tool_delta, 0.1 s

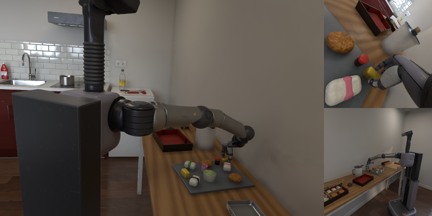R 367 517 1071, 0 100 0, -35 -1 94, 17, tips 12 18 105, 12 60 106, 5 37 62, -9 34 55. Base. Camera 557, 2 25 97, 100 -7 0

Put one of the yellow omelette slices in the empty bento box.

R500500501500500500498t500503500i500497500m500500500r500500501 B500500500
